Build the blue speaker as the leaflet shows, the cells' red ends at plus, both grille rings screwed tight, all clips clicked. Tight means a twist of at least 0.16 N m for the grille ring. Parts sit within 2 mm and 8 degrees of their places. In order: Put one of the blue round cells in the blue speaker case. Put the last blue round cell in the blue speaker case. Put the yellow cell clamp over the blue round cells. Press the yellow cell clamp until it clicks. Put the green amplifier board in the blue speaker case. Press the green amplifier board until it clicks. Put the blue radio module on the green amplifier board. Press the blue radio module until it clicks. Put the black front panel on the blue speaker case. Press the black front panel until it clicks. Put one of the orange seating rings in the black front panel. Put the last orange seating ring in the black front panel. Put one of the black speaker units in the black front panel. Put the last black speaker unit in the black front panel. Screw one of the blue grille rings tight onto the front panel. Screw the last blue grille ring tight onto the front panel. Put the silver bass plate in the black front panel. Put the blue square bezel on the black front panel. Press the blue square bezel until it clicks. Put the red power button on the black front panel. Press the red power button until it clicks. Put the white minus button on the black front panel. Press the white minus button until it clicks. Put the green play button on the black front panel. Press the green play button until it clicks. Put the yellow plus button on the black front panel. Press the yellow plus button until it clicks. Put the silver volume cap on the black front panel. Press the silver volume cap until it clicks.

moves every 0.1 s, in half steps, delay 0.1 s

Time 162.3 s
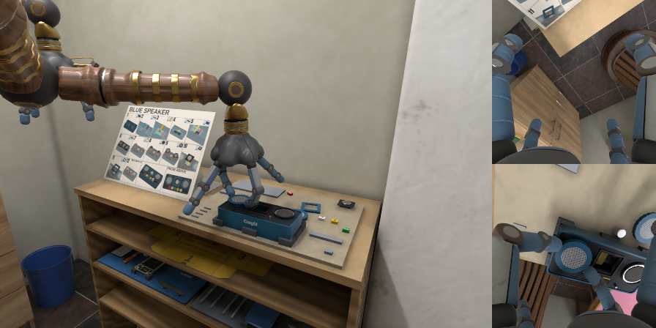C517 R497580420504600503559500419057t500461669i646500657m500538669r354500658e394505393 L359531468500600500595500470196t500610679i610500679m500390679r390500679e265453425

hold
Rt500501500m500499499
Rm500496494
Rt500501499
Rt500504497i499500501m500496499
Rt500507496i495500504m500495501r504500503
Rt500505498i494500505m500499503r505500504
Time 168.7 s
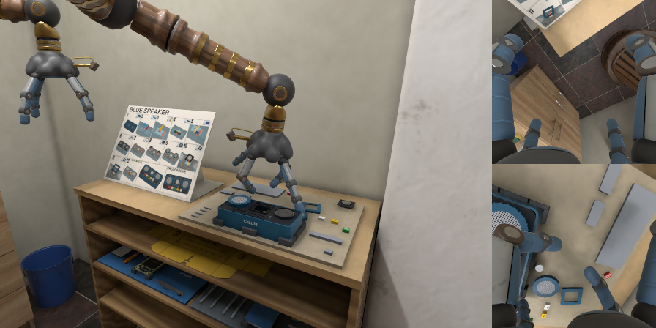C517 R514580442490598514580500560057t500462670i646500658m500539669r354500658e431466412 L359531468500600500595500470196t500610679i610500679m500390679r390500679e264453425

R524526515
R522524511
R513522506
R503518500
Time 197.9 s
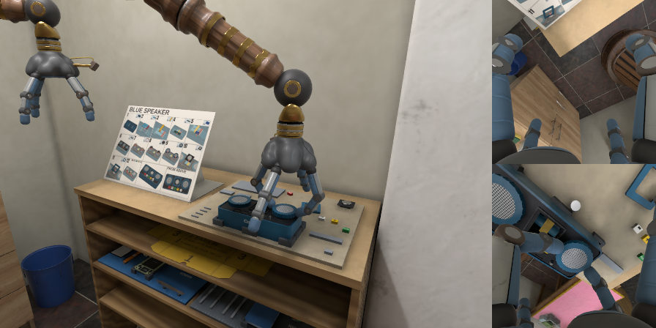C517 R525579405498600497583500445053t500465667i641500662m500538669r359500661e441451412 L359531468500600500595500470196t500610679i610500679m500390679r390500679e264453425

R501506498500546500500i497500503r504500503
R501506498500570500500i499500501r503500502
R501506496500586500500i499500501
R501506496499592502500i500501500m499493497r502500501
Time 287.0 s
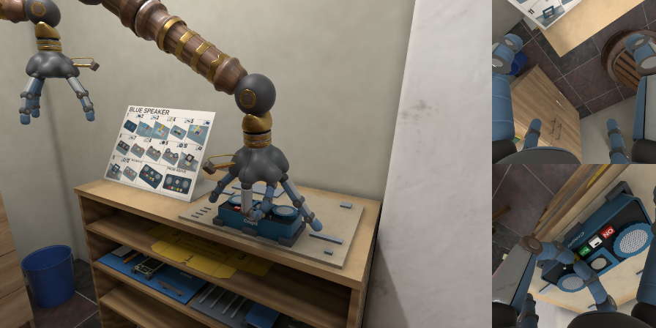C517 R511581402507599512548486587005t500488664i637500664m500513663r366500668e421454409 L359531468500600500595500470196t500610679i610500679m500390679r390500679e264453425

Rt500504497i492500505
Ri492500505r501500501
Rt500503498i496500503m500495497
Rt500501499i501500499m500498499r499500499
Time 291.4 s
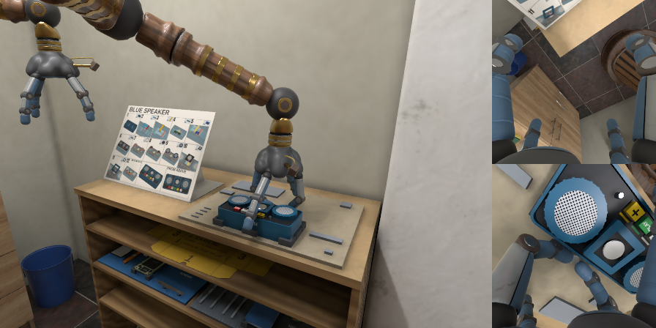C517 R522586423497600496416500555011t500485663i635500666m500515663r365500667e432468412 L359531468500600500595500470196t500610679i610500679m500390679r390500679e264453425

R497426482i492500505r506500504
R494436469500498500500i492500505
R491460448499496502500
R486488432499494502500t500504497i494500504r504500502
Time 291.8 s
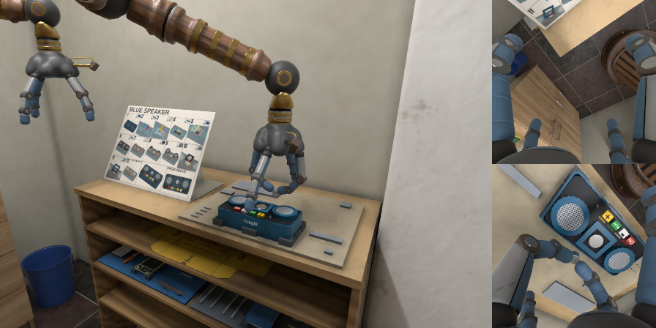C517 R520572416497600496415500553011t500485663i626500672m500515663r371500670e428458411 L359531468500600500595500470196t500610679i610500679m500390679r390500679e264453425

R485508420500494500500
R484516419500494500500i496500502r504500502
R487520437499496502500r504500502
R494520464499498502500
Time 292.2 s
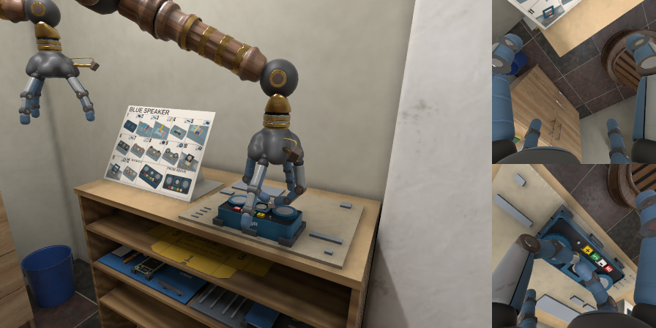C517 R516575401497600496413500549011t500485663i621500675m500515663r375500673e426458411 L359531468500600500595500470196t500610679i610500679m500390679r390500679e264453425

R498512483r504500502
hold
hold
hold
R503508497
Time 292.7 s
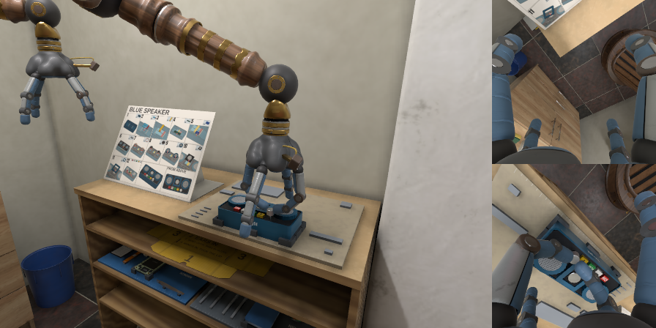C517 R516577399497600496413500549011t500485663i621500675m500515663r379500675e426459411 L359531468500600500595500470196t500610679i610500679m500390679r390500679e264453425

R503514497
R503514497
R501510498
hold
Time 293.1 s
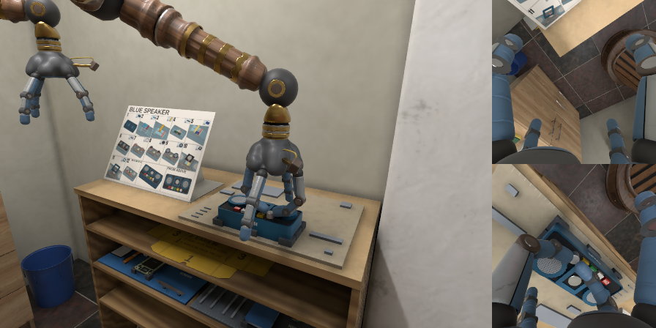C517 R516580399497600496413500549011t500485663i621500675m500515663r379500675e427461411 L359531468500600500595500470196t500610679i610500679m500390679r390500679e264453425

hold
hold
Rt500502498m500497498
R501498496t500501500m500499500
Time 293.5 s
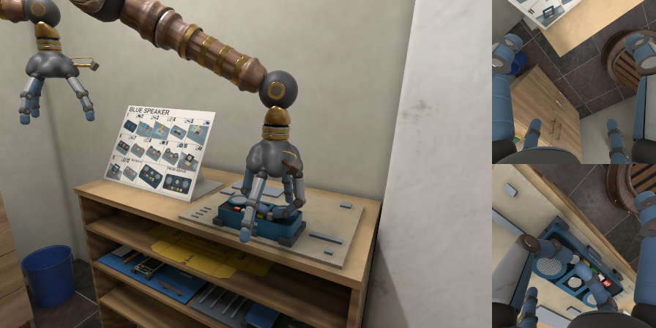C517 R516580399497600496413500549011t500485663i621500675m500515663r379500675e427461411 L359531468500600500595500470196t500610679i610500679m500390679r390500679e264453425

R501496496t500499500m500501500
R501496498t500498500m500502500
R501494498t500497500m500503500
R503494497t500497500i510500494m500503500r490500494
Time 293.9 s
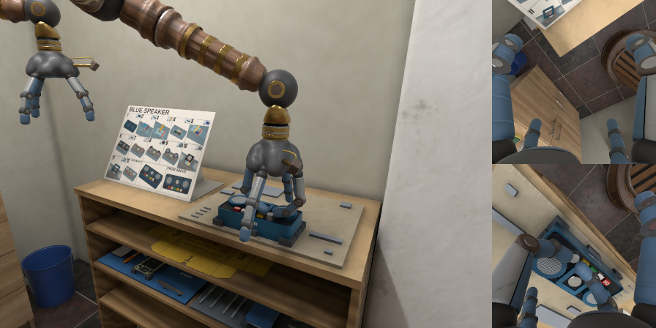C517 R516579399497600496413500549014t500483663i621500675m500517663r379500675e427461411 L359531468500600500595500470196t500610679i610500679m500390679r390500679e264453425

R503496497i516500490r484500490
Ri516500490r484500489
Ri513500491r486500490
Ri510500493r490500492
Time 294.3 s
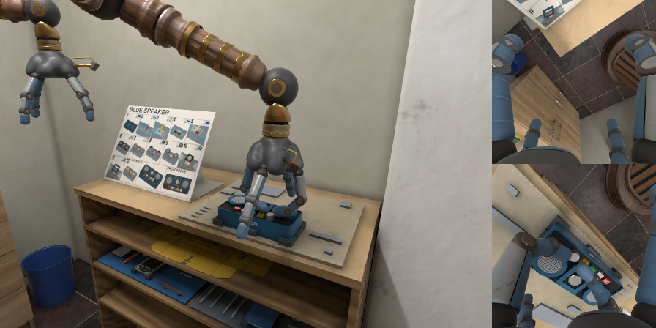C517 R516579399497600496413500549018t500481663i637500664m500519663r362500664e427461411 L359531468500600500595500470196t500610679i610500679m500390679r390500679e264453425

Rt500503500i509500493m500496500r492500494
R500498497503498497500t500505500m500494500
R498498496505498497500t500505500i502500498
R499498494505500497500t500506499m500494499
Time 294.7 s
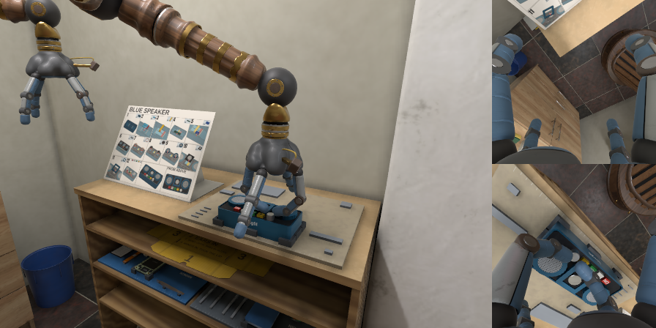C517 R516579399499600497412500548009t500485663i646500658m500514664r354500657e426460411 L359531468500600500595500470196t500610679i610500679m500390679r390500679e264453425

R501500496505500497500t500505499m500494499
R501508498504500498500t500505500m500494500
R501518498t500504501m500495500
R501522498t500500499m500499499
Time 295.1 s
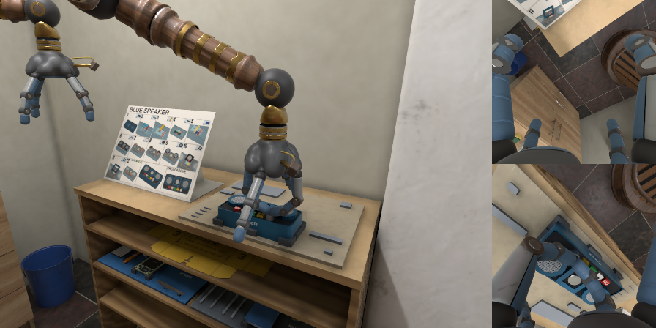C517 R516580399500600500413500548000t500492662i646500657m500507662r354500658e425461411 L359531468500600500595500470196t500610679i610500679m500390679r390500679e264453425

R500528497t500504496i497500503m500492494r502500501
R500534497t500511491i493500506m500482485r505500504
R500538497t500517488i493500506m500475479r507500506
Ri492500506r508500506
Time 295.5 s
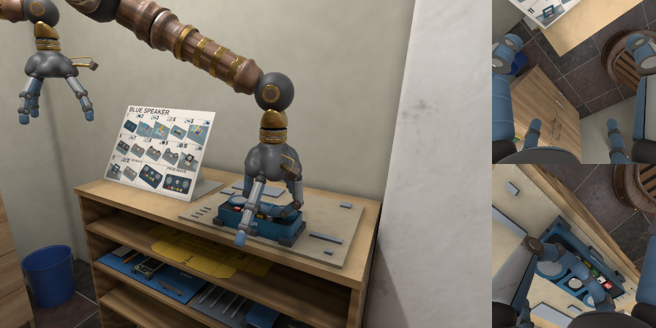C517 R516581399501600500413501549000t500493658i642500661m500506657r357500660e426462411 L359531468500600500595500470196t500610679i610500679m500390679r390500679e265453425

Rt500515491i492500506m500477483r508500506
Ri492500506r508500506
Ri492500505r508500505
Ri493500504r507500504
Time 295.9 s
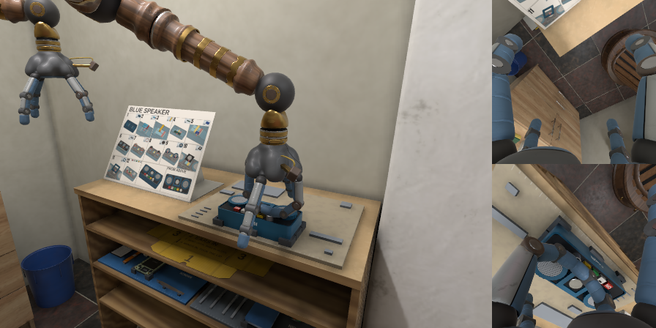C517 R517581399501600500413500549000t500493657i633500668m500506657r367500668e426462411 L359531468500600500595500470196t500610679i610500679m500390679r390500679e265453426

R497518497t500509496i500500499m500484490r500500499
R497506497t500498502i511500492m500499500r489500492
R497496497t500491505i517500487m500511505r486500490
R497490497t500490505i515500489m500512505
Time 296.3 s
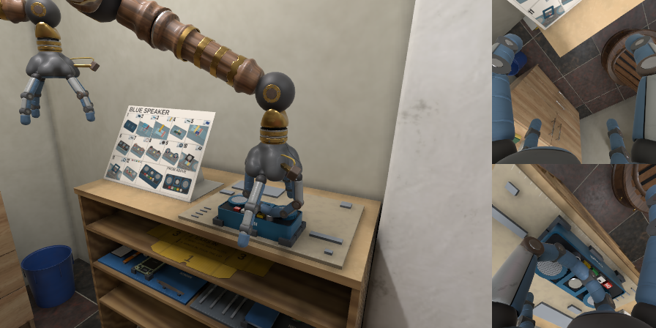C517 R516581399500600500412500548000t500490659i638500664m500508659r363500664e425461411 L360531468500600500595500470196t500610679i610500679m500390679r390500679e265453425

Ri508500494r493500495
Rt500496502i503500498r495500496
R500502497t500499500
R501506498
